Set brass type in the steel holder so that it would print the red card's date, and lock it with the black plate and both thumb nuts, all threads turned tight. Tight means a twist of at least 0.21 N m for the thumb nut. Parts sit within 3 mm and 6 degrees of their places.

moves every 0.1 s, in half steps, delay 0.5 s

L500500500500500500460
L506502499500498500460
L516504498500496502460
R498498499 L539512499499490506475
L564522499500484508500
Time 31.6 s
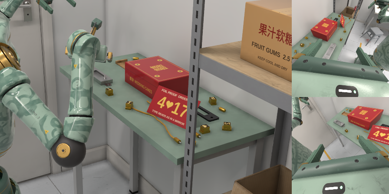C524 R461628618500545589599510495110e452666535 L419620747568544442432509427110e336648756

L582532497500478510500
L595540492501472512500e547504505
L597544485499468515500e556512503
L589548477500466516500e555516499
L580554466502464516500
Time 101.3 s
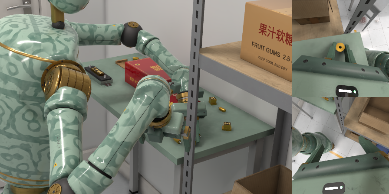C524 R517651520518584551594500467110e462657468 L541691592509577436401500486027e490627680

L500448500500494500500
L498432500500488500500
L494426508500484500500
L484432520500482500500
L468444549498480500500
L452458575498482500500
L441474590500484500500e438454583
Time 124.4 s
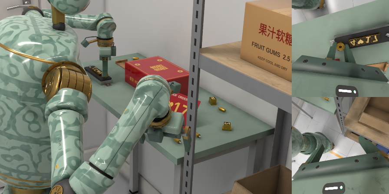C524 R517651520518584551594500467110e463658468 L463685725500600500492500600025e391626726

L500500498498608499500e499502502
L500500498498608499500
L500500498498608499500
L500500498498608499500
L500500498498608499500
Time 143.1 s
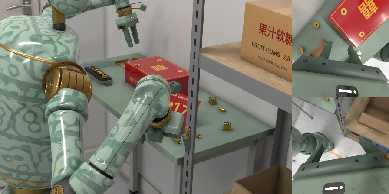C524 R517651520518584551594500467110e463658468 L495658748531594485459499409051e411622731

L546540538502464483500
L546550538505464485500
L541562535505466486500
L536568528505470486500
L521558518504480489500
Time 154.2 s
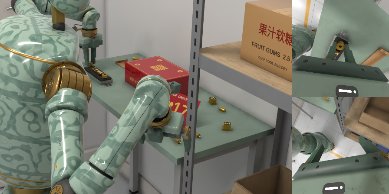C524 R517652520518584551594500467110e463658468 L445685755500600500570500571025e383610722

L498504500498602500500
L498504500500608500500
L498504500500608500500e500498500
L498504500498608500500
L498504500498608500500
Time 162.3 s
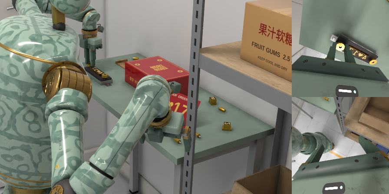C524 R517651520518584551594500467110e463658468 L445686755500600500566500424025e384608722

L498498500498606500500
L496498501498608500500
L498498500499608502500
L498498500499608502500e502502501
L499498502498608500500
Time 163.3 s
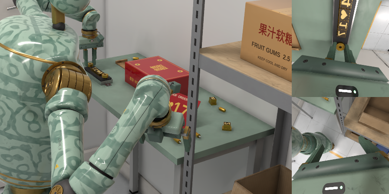C524 R517651520518584551594500467110e463658468 L445686755500600500405500468025e385606722

hold
hold
L500498502500490500512
L500498502500476500500
L500496502502440500500
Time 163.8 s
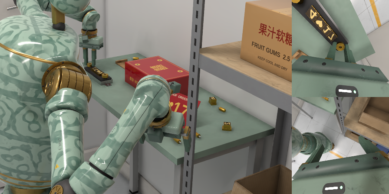C524 R517651520518584551594500467110e463658468 L445686755500600499406500534025e385605722

L499496502502406500500e496506499
L499494502502388500500
L500494500502386501500
L500494500502386501500
L500496498502386500500e494508499
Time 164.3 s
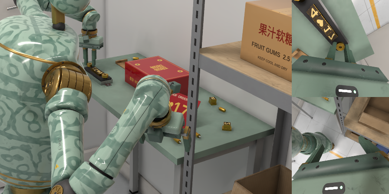C524 R517651520518584551594500467110e463658468 L445686755500600499404500528025e386605722

L500498498502386500500
L500500500500386500500
L500500500500386500500
L500498500502386500500
L498498499502384500500e494510499
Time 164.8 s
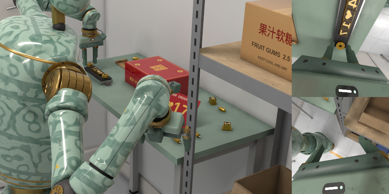C524 R517651520518584551594500467110e463658468 L445685755500600500422500438037e385605722

L498498500502386500500
L500500500502386500500
L500500500500386502500
L500500498500386500500
L500500498502386500500
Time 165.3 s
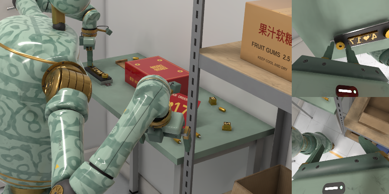C524 R517651520518584551594500467110e463658468 L445685755500600500514500401037e384607722

L498500499502386501500e498508500
L498498500500386502500
L500498500500386500500
L500500500502386500500
L500502498502386500500e498508500
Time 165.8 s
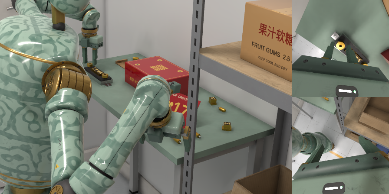C524 R517651520518584551594500467110e463658468 L445684755500600500593500462037e384608722

L500502500500386500500
L500502500500388500500
L500504498500386502500e498510500
L500504498500386502500
L500502500502394500500
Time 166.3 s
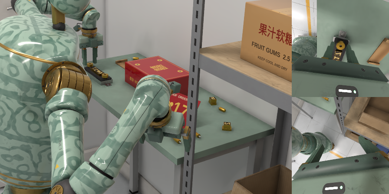C524 R517651520518584551594500467110e463658468 L445684755500600500579500561037e383610722

L498500500502432500500
L498498500500474500500
hold
L500500500500500500463
hold
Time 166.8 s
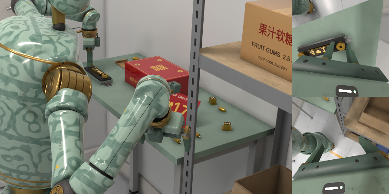C524 R517651520518584551594500467110e463658468 L445685755500600500487500599037e383612722

hold
hold
L500500500500508500500
L500500500500544500500
L500500500500584500500
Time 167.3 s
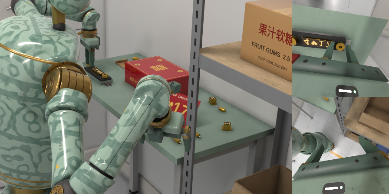C524 R517651520518584551594500467110e463658468 L445685755500600500458500591027e383612722

L500500500500604498500e500498500
L500500498498608499500
L500500498498608500500
L500500498498606500500
L500500498498606500500e500500500
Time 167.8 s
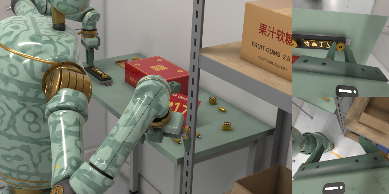C524 R517651520518584551594500467110e463658468 L445685755500600500470500595027e383612722

L500498498498608500500
L500498498498608500500
L500498498498606500500
L500498498498608500500
L500498498498608500500e502498501
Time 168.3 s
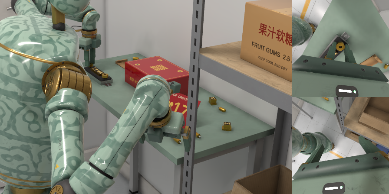C524 R517651520518584551594500467110e463658468 L445686755500600500561500579027e383610722

L498498499498606500500
L498498499498606500500
L498498499500606500500
L498498499500608500500
L498498499498608500500e500502500
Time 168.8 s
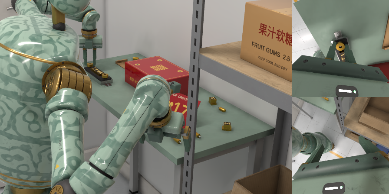C524 R517651520518584551594500467110e463658468 L445686755501600500600499493027e383609722

L498498499498608500500
L498498499498606500500
L498498499498608500500
L498498500498608500500
L498498500498608500500
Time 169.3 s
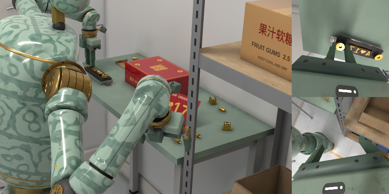C524 R517651520518584551594500467110e463658468 L445686755500600500550500414027e384607722

L498498500498608500500e500500500
L498498500499608502500
L498498500499608502500
L499498502498606500500
L499498502500608500500
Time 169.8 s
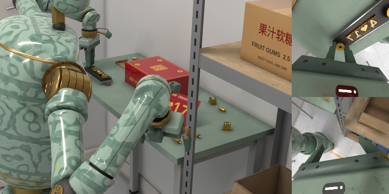C524 R517651520518584551594500467110e463658468 L445686755501600500456500410027e385606722

L499498502500600500500e500500500
L499498502500566500500
hold
hold
hold
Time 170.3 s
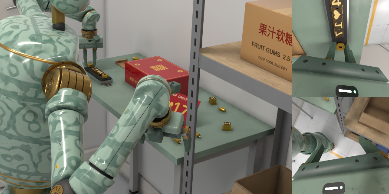C524 R517651520518584551594500467110e463658468 L445686755500600499401500487027e385605722

L500498502502490500510
L500498502502476500500
L500496500500440500500
L500496500500406500500
L500496500502390500500
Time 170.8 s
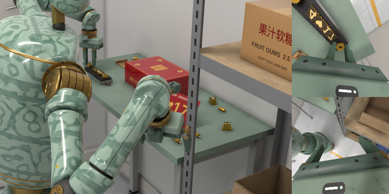C524 R517651520518584551594500467110e463658468 L445686755500600499406500535027e385605722

L500496500502388500500e496506499
L498496499500386500500
L500496500500386500500
L498496500500384502500
L500498498502384501500e496508501
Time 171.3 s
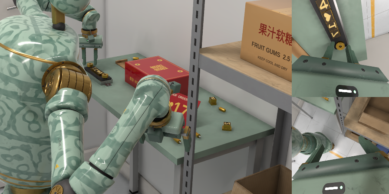C524 R517651520518584551594500467110e463658468 L445685755500600500400500495037e385605722

L500500498502386500500
L500500500502388500500
L498500500500388500500
L500500500502386500500e496508499
L498498500502384500500
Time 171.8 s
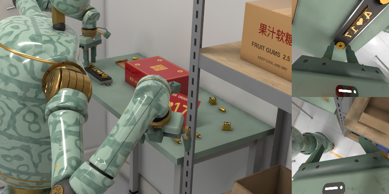C524 R517651520518584551594500467110e463658468 L445685755500600499454499411037e385606722

L500498498502386500500
L500498500500386500500
L500500500500386500500e496512501
L500500500500386502500
L500500498500386502500
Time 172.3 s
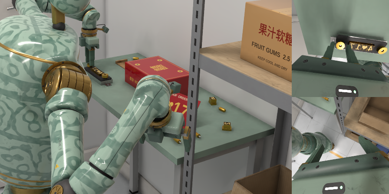C524 R517652520518584551594500467110e463658468 L445685755500600500553500415037e384608722

L500500498502386501500
L498500500502386500500
L498500500502386500500
L500502500500386500500e498510500
L500502498500386500500
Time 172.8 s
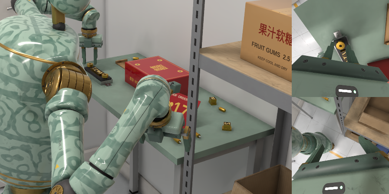C524 R517651520518584551594500467110e463658468 L445684755500600500600500503037e383610722

L500502498500386500500
L500502500500386502500
L500504500500394502500e500510502
L500502500502432500500
hold
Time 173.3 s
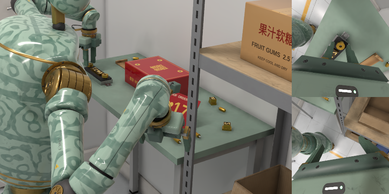C524 R517651520518584551594500467110e463658468 L445685755500600500548500588037e383611722

L498498499500496500500
L498500500500500500463
hold
hold
hold
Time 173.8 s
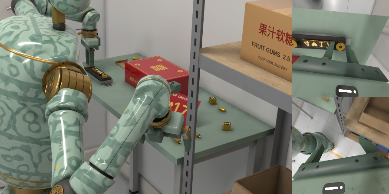C524 R517651520518584551594500467110e463658468 L445686755500600500460500592037e382613722

L500500500498508500500
L500500500498544500500
L500500500498584500500
L500500500498604499500
L500500498498606499500e500500500
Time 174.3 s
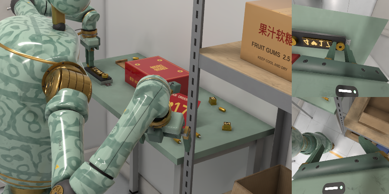C524 R517651520518584551594500467110e463658468 L445685755500600500458500591027e382612722

L500500498498608499500
L500500498498608500500
L500498498498606500500
L500498498498608500500
L500498498498608500500e502500501
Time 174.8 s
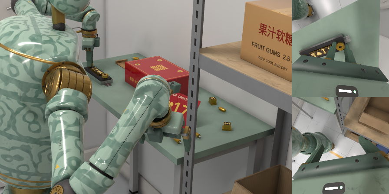C524 R517651520518584551594500467110e463658468 L445685755500600500507500600027e383611722

L500498498498606500500
L500498498498606500500
L499498496498608500500
L499498496498610500500
L497498497498608500500e500498500
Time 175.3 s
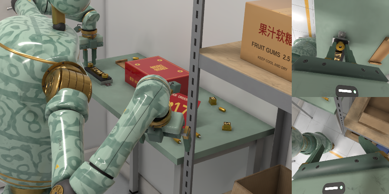C524 R517651520518584551594500467110e463658468 L445686755500600500591499541027e383610722

L498498499498606500500
L498498499498606500500
L498498499498608500500
L498498499498608500500
L498498499498608500500e498500499
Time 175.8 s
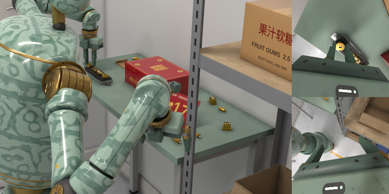C524 R517651520518584551594500467110e463658468 L445686755500600500584500447027e384609722

L498498499498606500500
L496498501498606500500
L496498501498608500500
L496498501498608500500
L496498501499608502500
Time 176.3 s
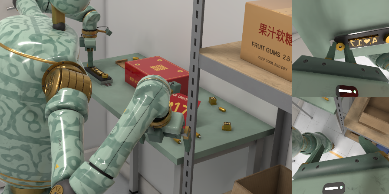C524 R517651520518584551594500467110e463658468 L445686755500600500512500401027e385607722

L499498502499606502500e502500501
L499498502499608502500
L499498502500608500500
L499498502500602500500
L499498502500564500500
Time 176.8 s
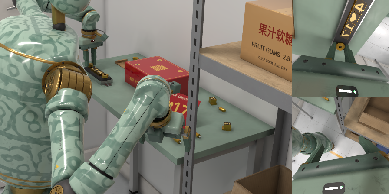C524 R517651520518584551594500467110e463658468 L445686755501600500419501442027e385606722

hold
hold
hold
L500498502502492500510
L500498502502476500500
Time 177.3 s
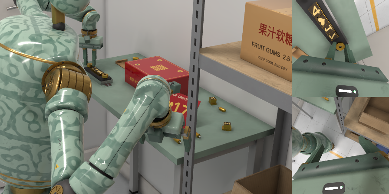C524 R517651520518584551594500467110e463658468 L445686755500600499405500531027e385605722

L500496502500440500500e498506500
L498496500500406500500
L500496498502390500500
L500496498502386500500e494510499
L500496500500386500500
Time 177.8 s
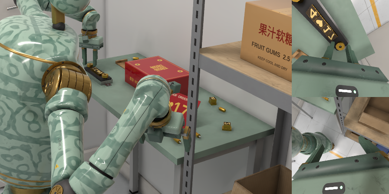C524 R517651520518584551594500467110e463658468 L445686755500600500406500533037e386604722

L500496500500386500500
L498496500502386501500
L498498500502386501500
L500500500502386500500
L500500500502386500500e496512501
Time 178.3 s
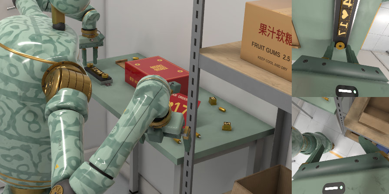C524 R517652520518584551594500467110e463658468 L445685755500600500416500446037e385606722

L500498498502386500500
L500498498500386500500
L498500500500386500500
L500500500502386500500
L500500500502386500500e496506499
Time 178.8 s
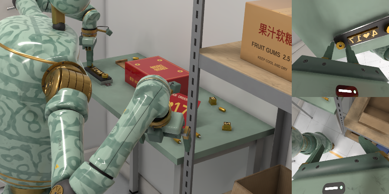C524 R517651520518584551594500467110e463658468 L445685755500600500504500400037e384607722

L500498500502386500500
L498498500500386500500
L500500498500386502500e498508500
L500500498500386502500
L500500500500386500500
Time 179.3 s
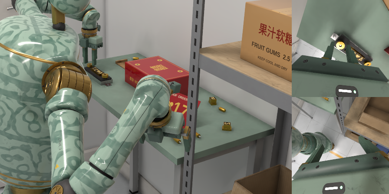C524 R517651520518584551594500467110e463658468 L445685755500600500588500453037e384608722

L498500500502386500500
L498502499502386501500e496512501
L500502498500386502500
L500504500500386500500
L498504500500386500500
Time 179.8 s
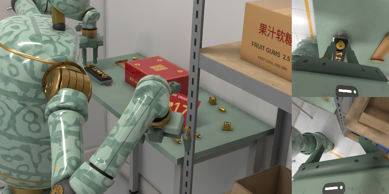C524 R517651520518584551594500467110e463658468 L445684755500600500585500552037e383610722

L500502500502394500500
L500500500502432500500
L500500500500474500500
hold
L500500498500500500463
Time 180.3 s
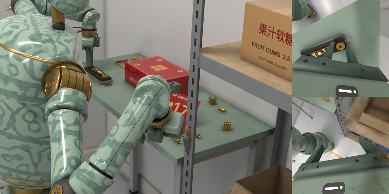C524 R517651520518584551594500467110e463658468 L445685755500600500498500600037e383612722

hold
hold
hold
L498498499500508500500
L498498499500544500500
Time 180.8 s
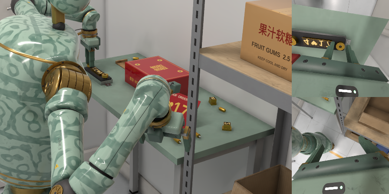C524 R517651520518584551594500467110e463658468 L445685755500600500458500591036e383612722

L500498498498582500500e500500500
L500498498498602500500
L500498498498606500500
L500498498498606500500
L500498498498606500500
L500498498498606500500e500500500
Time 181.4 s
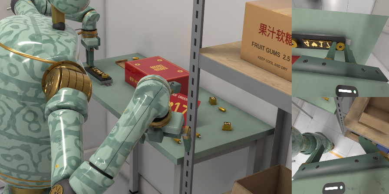C524 R517651520518584551594500467110e463658468 L445686755500600500470500595027e382612722

L500498498498606500500
L500498498498606500500
L498498499498606500500
L498498499498606500500
L498498499498606500500
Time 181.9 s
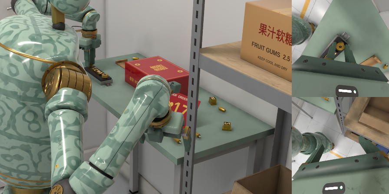C524 R517651520518584551594500467110e463658468 L445686755500600501560499580027e383610722

L500498498498608500500e502502501
L498498499498606500500
L498498499500606500500
L498498499500606500500
L498498499498608500500
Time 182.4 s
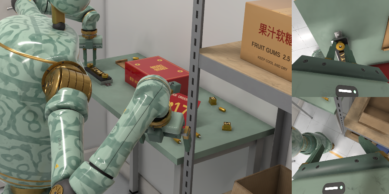C524 R517651520518584551594500467110e463658468 L445686755501600500600499506027e383609722

L498498499498606500500
L498498499498604500500e500500500
L498498500498606500500
L498498500498606500500
L498498500498606500500
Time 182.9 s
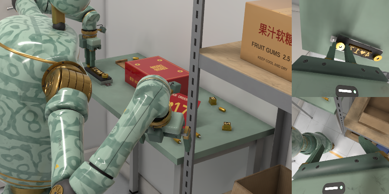C524 R517651520518584551594500467110e463658468 L445686755500600500553500415027e384608722

L498498500498606500500
L498498500498598500500e500502500
L498498500500564502500
hold
hold
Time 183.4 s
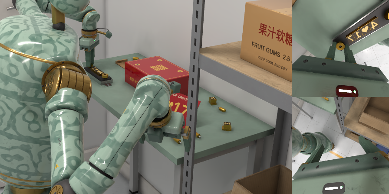C524 R517651520518584551594500467110e463658468 L445686755500600500460500408027e384607722

hold
L498498500498536500500
L498498500498566500500
L498498500500554502500
hold
